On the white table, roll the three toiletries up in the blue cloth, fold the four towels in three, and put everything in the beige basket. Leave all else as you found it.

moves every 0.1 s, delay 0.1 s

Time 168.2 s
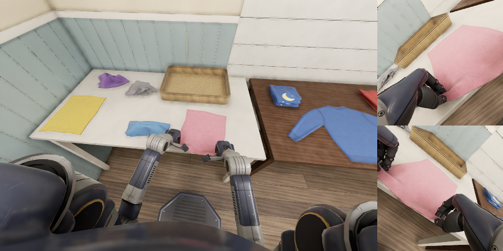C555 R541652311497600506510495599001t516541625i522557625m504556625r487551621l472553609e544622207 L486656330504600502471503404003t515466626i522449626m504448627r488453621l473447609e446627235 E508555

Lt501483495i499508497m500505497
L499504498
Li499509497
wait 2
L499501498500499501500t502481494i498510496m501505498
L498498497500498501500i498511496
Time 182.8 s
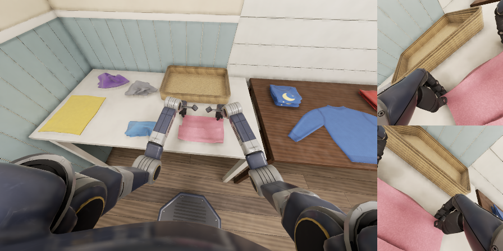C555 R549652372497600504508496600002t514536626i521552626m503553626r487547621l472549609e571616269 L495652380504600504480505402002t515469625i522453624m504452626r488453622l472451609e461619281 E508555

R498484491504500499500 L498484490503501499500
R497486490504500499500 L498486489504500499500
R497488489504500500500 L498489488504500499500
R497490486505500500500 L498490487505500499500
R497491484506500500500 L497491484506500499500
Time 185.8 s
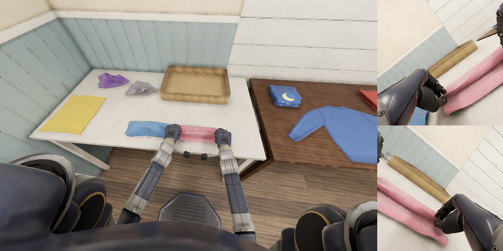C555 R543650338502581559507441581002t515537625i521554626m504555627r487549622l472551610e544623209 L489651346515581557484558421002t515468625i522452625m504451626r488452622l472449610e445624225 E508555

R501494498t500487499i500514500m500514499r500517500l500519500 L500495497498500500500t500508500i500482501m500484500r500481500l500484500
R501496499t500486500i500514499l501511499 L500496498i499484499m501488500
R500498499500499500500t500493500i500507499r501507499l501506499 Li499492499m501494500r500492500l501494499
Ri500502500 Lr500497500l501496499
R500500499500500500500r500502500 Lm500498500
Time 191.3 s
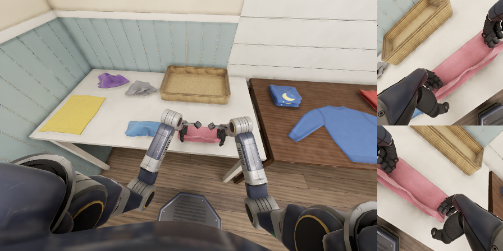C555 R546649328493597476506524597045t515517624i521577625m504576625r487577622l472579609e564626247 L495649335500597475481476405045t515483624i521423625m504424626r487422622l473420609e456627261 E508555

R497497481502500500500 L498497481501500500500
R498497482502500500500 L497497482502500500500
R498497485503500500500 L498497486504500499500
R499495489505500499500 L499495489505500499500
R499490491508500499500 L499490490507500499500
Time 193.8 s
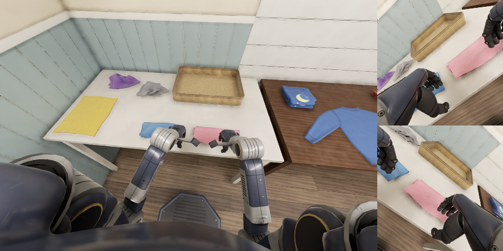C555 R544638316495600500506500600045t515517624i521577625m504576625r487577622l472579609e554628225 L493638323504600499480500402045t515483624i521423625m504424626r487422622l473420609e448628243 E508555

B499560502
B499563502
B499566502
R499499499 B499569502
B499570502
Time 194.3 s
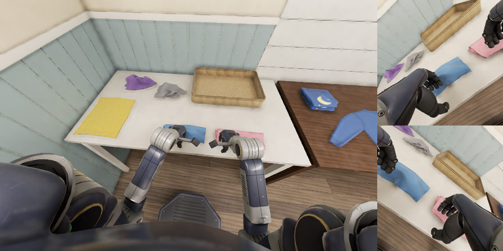C555 R544638316495600500506500600045t515517624i521577625m504576625r487577622l472579609e554628225 L493637323504600499480500402045t515483624i521423625m504424626r487422622l473420609e448628243 E508555

B500570501
B500569501
B499568502
B499567502
B499565502
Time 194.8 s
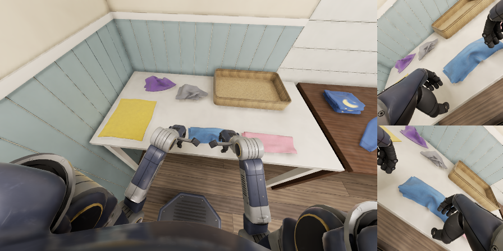C555 R544638316495600500506500600045t515517624i521577625m504576625r487577622l472579609e554627224 L493638323505600499480499402045t515483624i521423625m504424626r487422622l473420609e448628243 E508555

B499562501
B500559501
B500555501
B500550502
B499544501
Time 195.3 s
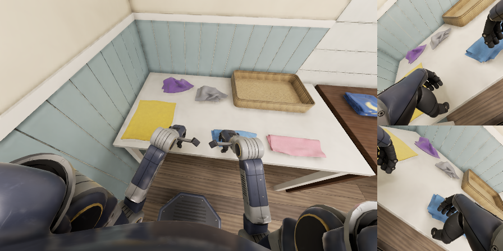C555 R544638316495600500506500600045t515517624i521577625m504576625r487577622l472579609e555628225 L494638323505600499480500402045t515483624i521423625m504424626r487422622l473420609e449628243 E508555

B499539501
B500533501
B500527501
B500521500
B500514500
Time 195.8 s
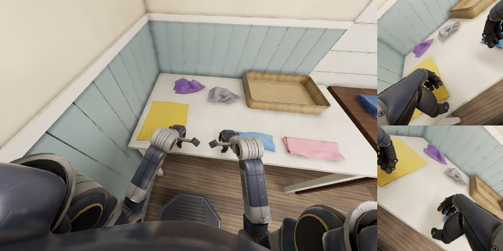C555 R545638316495600500506500600045t515517624i521577625m504576625r487577622l472579609e555628225 L494638323505600499480500402045t515483624i521423625m504424626r487422622l473420609e449628243 E508555

B500506500
hold
hold
hold
hold
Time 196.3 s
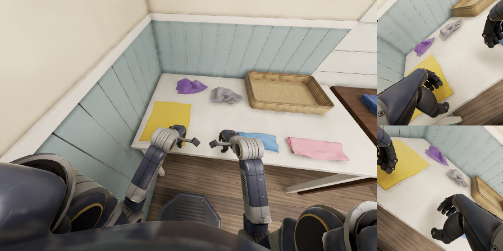C555 R544638316495600500506500600045t515517624i521577625m504576625r487577622l472579609e554628225 L493637323505600499480500402045t515483624i521423625m504424626r487422622l473420609e448628243 E508555

hold
hold
hold
R502500499t500501500i500499500m500499500r500499500l501499500 L500499501m500499500
R510499497t500505500i500495500m500495500r500495500l501495500 L501499511t500509500i500492500m500491500r500492500l500492500
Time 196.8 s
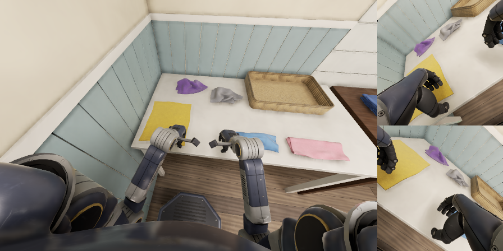C555 R544638316495600500506500600045t515517624i521577625m504576625r487577622l472579609e554628225 L493638323505600499480500402045t515483624i521423625m504424626r487422622l473420609e448628243 E508555

R520499496l500495500 L501500523t500517500i500483500m500483500r500484500l500488499
R530500495t500501500i500499500m500499500r500496500l500496500 L501501532500499501500t500524500i500477500m500477500r500479500l500484496
R536500494501501500500t500504500i500498500m500499500 L501501538t500519499i500481499m500481500r500483499l500487495
R536499493t500502500 L502502538501499501500r500490499
R535499493t500503500i500497500 L502503535r500494500
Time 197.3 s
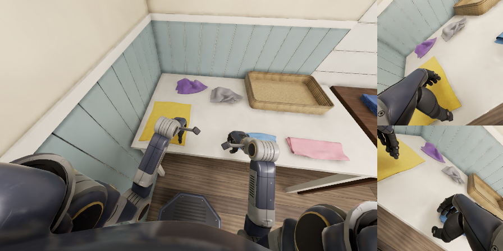C555 R557638314495600501507500600037t515521624i521573625m504573625r487572622l473574609e551627223 L494638337504600498481499402093t515507624i521399625m504400626r487401622l473403606e454628255 E508555

R534499493500500499500t500499500i500499500 L501503532501499501500r500497500
R534499494500501499500t500500501 L501504530
R532499494500501499500i500501500 L501505527501499501500
R531500494 L501506524
R530500495501501499500 L501507521501499501500
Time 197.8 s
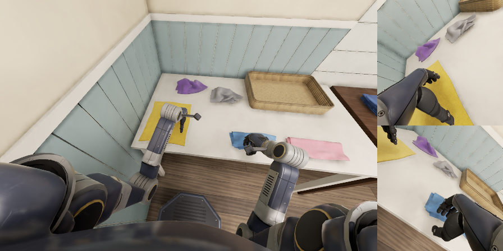C555 R576637311495600501508499600034t515522625i521571625m504572625r487572622l473574609e551627225 L495641355502600499483499402096t515510624i521395625m504396626r487395621l472400604e459625268 E508555

R529499495 L501508518
R528499495 L501509515501499501500
R527500495 L502511512
R524499497 L502517509
R520499499 L501522506
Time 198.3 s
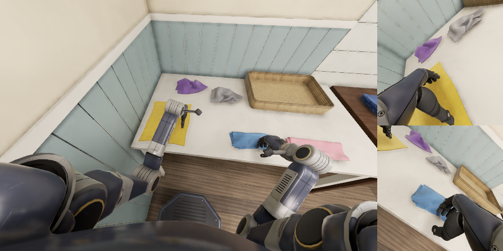C555 R592638308496600502509498600034t515523625i521571625m504572625r487572622l473574609e554628231 L496646365500600499484499401096t515510624i521395625m504396626r487395621l472400604e461623274 E508555

R515500499 L499521504
R510499500 L499516502
L499508500
R501499499 L500502499
hold
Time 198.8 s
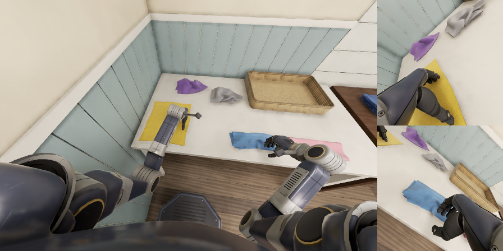C555 R600637308496600502509498600034t515523625i521571625m504572625r487572622l473574609e558628234 L496656368500600499484499401096t515510624i521395625m504396626r487395621l472400604e460623273 E508555

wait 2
L499500500
L498500500501500500500
L498500499
L499501499
hold
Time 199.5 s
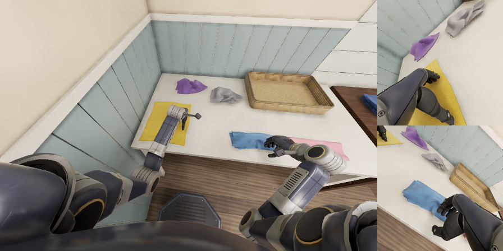C555 R600637308496600502509498600034t515523625i521571625m504572625r487572622l473574609e558628234 L496656368500600500484500401096t515510624i521395625m504396626r487395621l472400604e460623272 E508555

L499501499
L499501499m500500499
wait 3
L502501499
L507501498m499500501
L512501497
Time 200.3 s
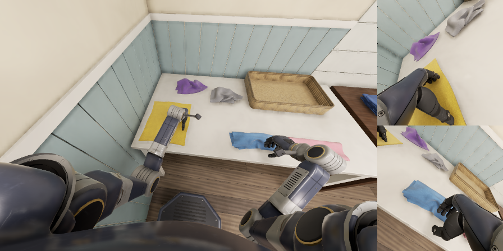C555 R600637308496600502509498600034t515523625i521571625m504572625r487572622l473574609e558628234 L497657368500600501484501401096t514510624i521395625m504396625r487395621l472400604e460623273 E508555

L517501497t501500500
L519501496i501501500
L519502496t502500500m501500500
L519502495
L519502495t502500500
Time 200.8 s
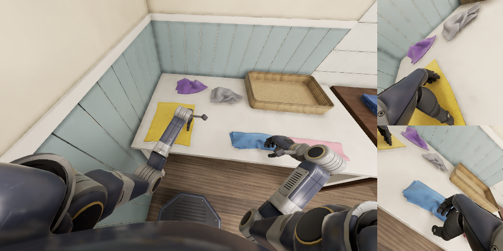C555 R600637308496600502509498600034t515523625i521571625m504572625r487572622l473574609e558628235 L506657367500600501484501401096t514511623i521396625m503395625r487395621l472400604e463622274 E508555

L519502496m501501500
L520502496
L519502495
L519502495
L519502495t502499500i500501500m501501501
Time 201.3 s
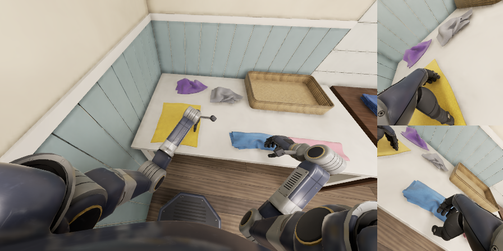C555 R600637308496600502509498600034t515523625i521571625m504572625r487572622l473574609e558628235 L516657365500600501484501401096t515511623i521396624m504396625r487395621l472400604e467621276 E508555

L519502495i500502500
L519502496i499503501m502501501
L520502496i499504501
L520502495t501499500i500506502
L519502495t501498500
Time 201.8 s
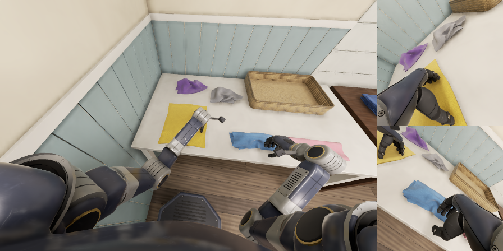C555 R600637308496600502509498600034t515523625i521571625m504572625r487572622l473574609e558628235 L525657364500600501484501401096t516511623i520399625m504395626r487395621l472400604e470619278 E508555

L518502495t501496500i500505501
L519502495t501497501i500505501
L519502495498500499500
L519502495i501504501m500500499
L519503495
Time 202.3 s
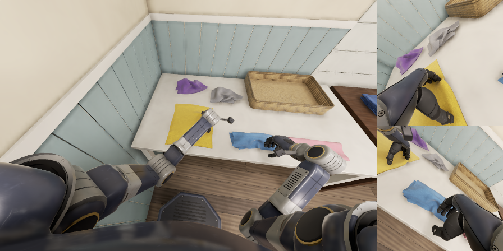C555 R600637308496600502509498600034t515523625i521571625m504572625r487572622l473574609e558628235 L536656362500600501485501401093t516507624i520404626m505396626r487395621l472400604e475616281 E508555

L519502495499501500500m499499500
L518502496t500499500
L517502496
L514502496
L510502496i502503501m500498500
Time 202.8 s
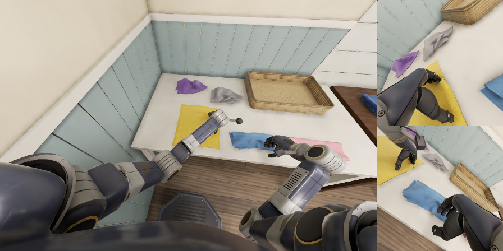C555 R600637308496600502509498600034t515523625i521571625m504572625r487572622l473574609e558628235 L546656360500600501484501401091t516506624i520405627m504396625r487395621l472400604e481612283 E508555

L506502497
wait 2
L500502498i501502500
Lm499498499
L500500498t500491502i501504500m499504499r500505500l500518505
L499490497t499485501i500508499m500512500r500512500l500525505
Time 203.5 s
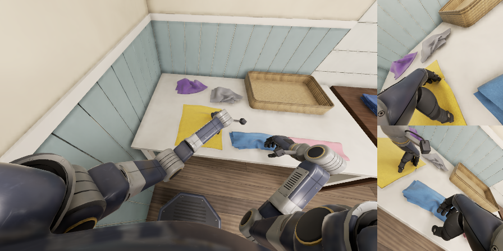C555 R600637308496600502509498600034t515523625i521571625m504572625r487572622l473574609e558628235 L549656360500600500484500401091t516506624i521404627m504396625r487395621l472400604e483611283 E508555

L498481497m500513500r500512500l500522503
R498499500 L497478496i500506499m500513500r500512500l500507501
R496499500501500499500 L495480495t500492499i500509499m500512500r500512500l500503500
R493499501 L492486494t500490499i500511499m500512500r500512500l500502500
R491499502 L490491493500501500500t500490500i500512500m500512500r500512500
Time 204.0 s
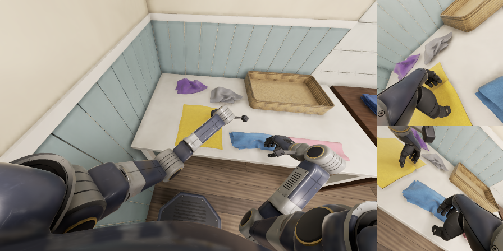C555 R599638308497600502509498600034t515523625i521571625m504572625r487572622l473574609e557628234 L548648358500600500484500401061t515490625i521416625m504414625r487413622l472424609e482611283 E508555

R488500503 L487494492t500491500i500505500m500511500r500511500
R484501504 L483495491500501499500t500497500i500504500m500505500r500505500
R481501504 L479494490t500497500i500503500m500504500r500504500
R478500505 L476495489500501499500t500498499m500501500
R475501507 L473496488t501491498i500505499m500502499
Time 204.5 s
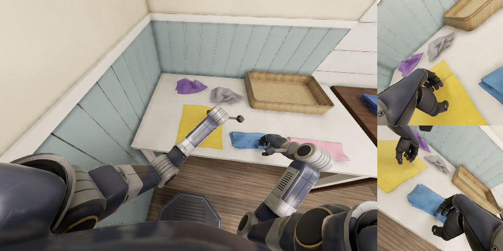C555 R591638311497600503509498600034t515523625i521571625m504572625r487572622l473574609e554628231 L538644353502600500483500402036t515479624i521428625m504428625r487427622l472426609e475618277 E508555

R472501508 L471496488500501500500t500498500i500501500m500501500
R469501508 L467496487500501500500t500495500i500503500m500502500
R466502509 L464497486t500504501i500498501m500500501
R463502510 L461498485500501499500
R461502511 L458498484
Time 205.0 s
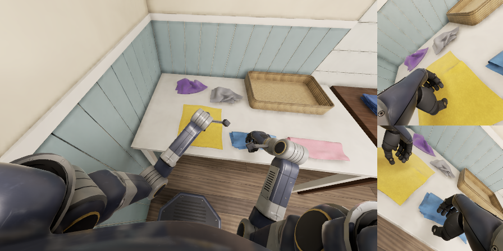C555 R577639316497600503509498600034t515523625i521571625m504572625r487572622l473574609e552628227 L523642347502600500481501402028t515473624i521431625m504430625r487428622l472426609e466623270 E508555

R458502512 L456498483
R456503512 L454499483500501500500
R457502512501500500500 L455499484
R461502511 L459499485
R469502508 L468500488500500500500
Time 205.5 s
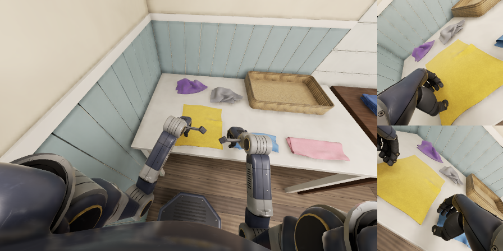C555 R554640323497600503509497600034t515523625i521571625m504572625r487572622l473574609e555628228 L499641338504600501479501402033t515477624i521429626m504429625r487428622l472426609e454628254 E508555

R479501506 L478500491
R490500502 L488500495
R497499500
hold
L501499499
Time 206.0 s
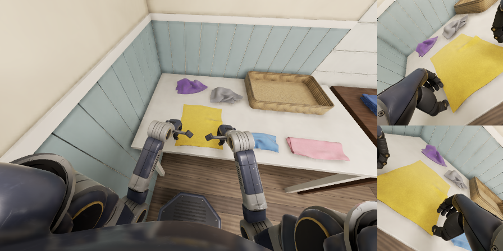C555 R544641326497600503509497600034t515523625i521571625m504572625r487572622l473574609e557628231 L488642335504600501479502402033t515477624i521429626m504429625r487428622l472426609e451628247 E508555

R501501499t500502499r500498500l500498500 L501500499t500499500i500502500m500501500r500501500l500502500
R503506501t500501499i500498500m500498500 L503505499501501500500i500501500
R504512503500501500500r500499500l500499500 L505512499l500501500
R505518504 L506517499501501500500
R505521504500501501500 L505520499
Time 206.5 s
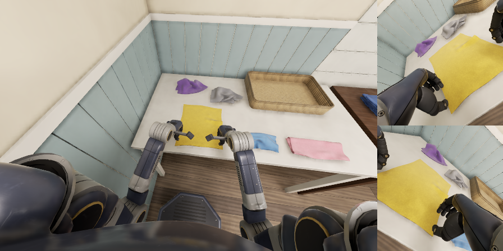C555 R545645327497600503509497600031t515524624i521570625m504570625r487570622l472572609e557628230 L490645335504600501478502402032t515476624i521430626m504430625r487429622l473428609e450628245 E508555

R503520503500501501500 L503520499500501500500
R501517501 L502517499
R500514499 L500513499
R500509499 L500509499
R500504499 L500505499
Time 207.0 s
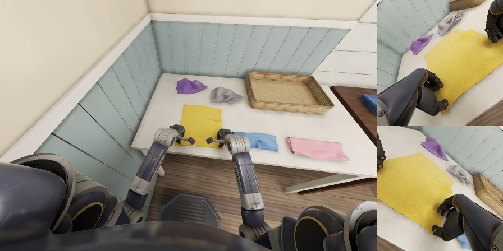C555 R546655329496600503510498599031t515524624i521569625m504570625r487570622l472572609e555628227 L491655335504600501477502403032t515476624i521430626m504430625r487429622l473428609e449628242 E508555

R500501499
hold
hold
hold
R499501499 L499501499501500499500
R499502499500501499500 L499502499
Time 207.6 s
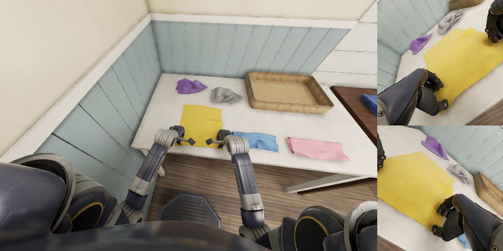C555 R546656329496600503511498599031t515524624i521569625m504570625r487570622l472572609e555628227 L491656335504600502477503403032t515476624i521430626m504430625r487429622l473428609e448628242 E508555

R499502499 L499503499
R500503499 L500504499
R500503499t500500501 L500504499
L499505499
hold
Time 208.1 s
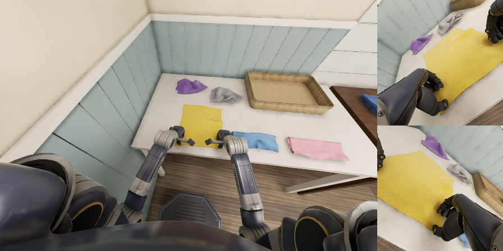C555 R546656329497600503511497599031t515524624i521570625m504570625r487570622l472572609e555628227 L491656335505600503477504403031t515476624i521430626m504430625r487429622l473428609e448628242 E508555

hold
Rt500501500i500499500r500499500l500499500 Lt499500501i500502500m500501500r500501500l500501500
R500504500t500506500i500495500m500495500r500495500l500495500 Lt500496501i500506500m500505500r500505500l500505500
R500505499500499501500 L500506499499500501500t500496500
R500505499t500506500i500495500m500495500r500495500l500495500 L500506499t500494500i500506500m500505500r500505500l500505500
Rt500506499i500495500m500495500r500495500l500495500 L499505499499500501500t500493500i500506500m500505500r500505500l500505500
R500504500t500506499i500494500r500495500l500495500 L499504500i500507500m500505500r500505500l500505500
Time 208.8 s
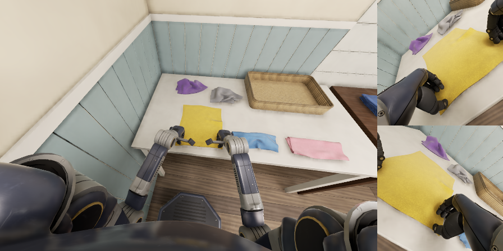C555 R546656329496600503510497599022t515528625i521564626m504565625r487565622l472567609e555628228 L491656335504600502477503403024t515474625i521436626m504436625r487435622l473433609e449628243 E508555

R500504500t500506500i500494500m500495501r500495500l500495500 Lt500493499i500507499m500505500r500505500l500505500
Rt500505500i500494500m500496500r500494500l500495500 Lt500493499i500508499m500505500r500505500l500505500
Rt500505500i500494500m500495500r500494500l500494500 Lt500493499i500507499m500505500r500505500l500505500
Rt500506500i500493500m500495500r500494500l500494500 Li500506500m500505500r500505500l500505500
R500503499t500506499i500493499m500495500r500494500l500494500 Lt500495500i500506500m500505500r500505500l500505500
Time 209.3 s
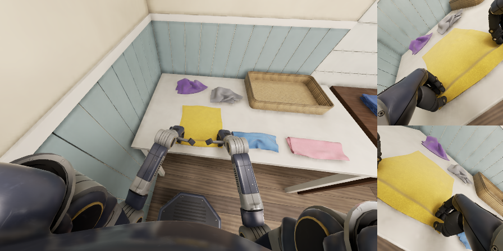C555 R546656329496600503510497599008t515534625i521556626m504557625r487556622l472558609e555628227 L491656335504600502477503403008t515467625i521445626m504444625r487443622l472442609e449628243 E508555

Rt500507499i500492498m500495500r500494500l501494500 Lt500494499i500504499m500505500r500505500l500505500
Rt500504499i500493498m500495500r500494500l501494500 L499505498t500493499i500501499m500505500r500505500l500505500
Rt500503499i500498499m500494499 Lt500497499m500505500r500505500l500505500
Rm500494499 Lm500506499r500504500l500504500
Rt500508498i499496499m500499499 Lt500493498i499505499m500501499
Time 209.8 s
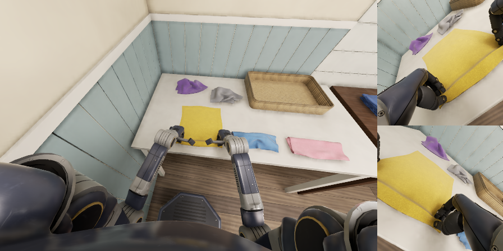C555 R546656329496600503510497599003t515534625i522552626m504552626r487548622l473550610e555628227 L491656335504600502477503403004t515466625i522445626m504448626r487450622l472449609e448628242 E508555

R500504498t501513497i499493498m500498499 L499504498t500488497i499507498m500501498
Rt501515496i499492497m500498498 Lt501486496i499508497m500502498
Rm500497498
Rt501515495i499492497
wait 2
R501502499t502516495i499490497m501495499 L499502498t501486496i499509497
R501499498t502518494i499489496m501495498 L499500498t501484494i499510496m501504498
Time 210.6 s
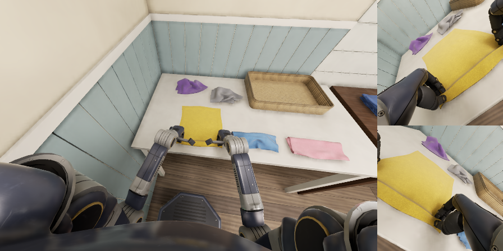C555 R546656329496600503510497599001t515536625i521553626m504553625r487547622l473549609e555628227 L491656335504600502477503403003t515464625i521446626m504448625r487453622l472451609e448628242 E508555

R501497498 L499498498t501484494
R500496498 L499496497
R500494498500500499500 L499495497
R500494498 L500495498
L500496499
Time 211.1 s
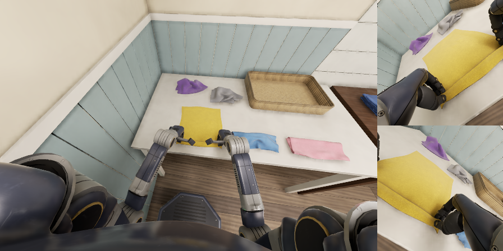C555 R546654328497600503510498599001t515536625i520552626m504553626r487547622l473549609e555628227 L491655334504600501477502403002t515464624i521446626m504448626r487453622l472451609e448628242 E508555

R500499499
hold
hold
R500499495 L499499496
R499499491 L498499492
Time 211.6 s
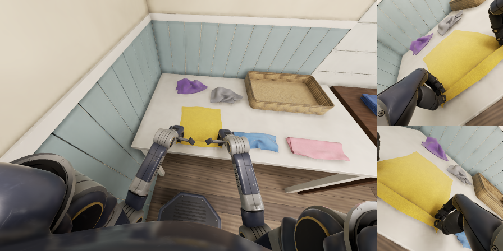C555 R546654328497600503510498599001t515536625i520552626m504553626r487547622l473549609e555628227 L491654334504600501477502403002t515464624i521446626m504448626r487453622l472451609e448628242 E508555

R498499488 L498499489
R498498485 L498499488
R498498485 L498498487
R498499485500501500500 L498498487
R498499485 L498499488
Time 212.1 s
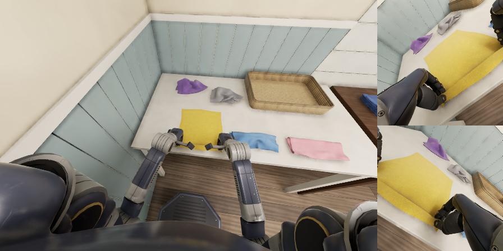C555 R545653321497600503511497599001t515536625i520552626m504553626r487547622l473549609e553627221 L490653328504600502477502403002t515464624i521446626m504448626r487453622l472451609e446627237 E508555

R498498485 L498499488500500499500
R499498486 L498498488
R499499488 L498499489
R499499490 L498499492
R499499493 L499499495
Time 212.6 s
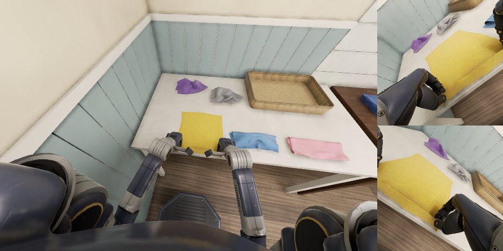C555 R544652314497600503511497599001t515536625i520552626m504553626r487547622l473549609e550625212 L489652322505600502477503403002t515464624i521446626m504448626r487453622l472451609e443625231 E508555

R499500496
R500500498 L500500498
hold
hold
R500495501499500501500 L500495501499500501500
R501490502498500501500 L500490503498500501500
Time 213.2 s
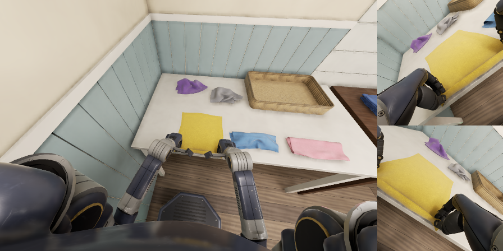C555 R544652313497600503511498599001t515536625i520552626m504553626r487547622l473549609e549624211 L489652321505600501477502403002t515464624i521446626m504448626r487453622l472451609e443625231 E508555

R502487505497499500500 L501487505497500501500
R502486507496499500500 L501485507497500501500
R502486508496500501500 L501486509496500501500i500510497
R502488509495500501500 L502488510495500501500
R502489512493500501500 L503489511493500502500
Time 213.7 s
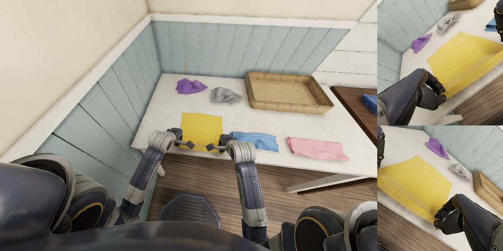C555 R544646316496600497511504599001t515536625i520552626m504552625r487547622l473549609e553627222 L489646325503600496477496403002t515464624i521446626m504448626r487453622l472451609e447627240 E508555

R503490514491500501500 L503490513492500503500m500505498
R503492516490500501500 L503492516491500502500
R503494516490500501500 L503493517490500502500
R503496516491500500500 L503496516490500502500
R503499516490500500500 L503499515491500502500
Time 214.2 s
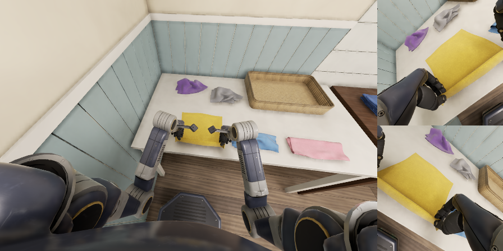C555 R546641323494598480510521597001t515536625i520552626m504552625r487547622l473549609e561627244 L491641332498598480478480405002t515464624i522447626m504448625r487453622l472451609e456627259 E508555

R503502516490500501500 L503502516491500502500
R503505516490500501500 L503505516490500502500
R503507516490500501500 L503507515490500502500
R503508515490500501500 L502508515490500502500
R502509513490500501500 L502508514490500503500
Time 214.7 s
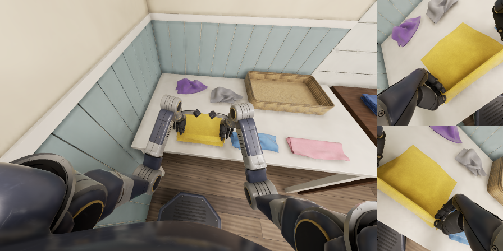C555 R547643332492592461510540591001t515536625i520552626m504552625r487547622l473549609e566621261 L493643340494592461479461410002t515465625i522447626m504449625r487453622l472451609e462622275 E508555

R502509512491500501500 L502509512491500503500
R502509511491500501500 L502510511491500502500
R502510510490500501500 L502511510491500502500
R502511509491500501500 L501511509491500502500
R502511507493500501500 L501510507492500501500
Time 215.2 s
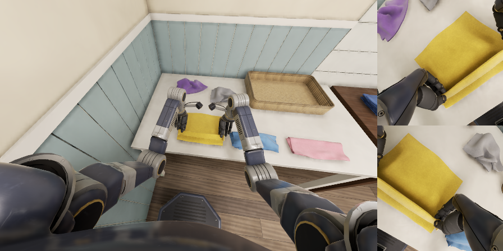C555 R548648338490582443508557581001t515536625i520551626m504552625r487547622l473549609e566614273 L494648347490582444482443420002t515465625i522448626m504449625r487453622l472451609e466615287 E508555

R501508505494500500500 L501508505494500501500
R500505502496500500500 L500505502496500501500
R500502500 L499502500
R500500499500500500500
L500500499
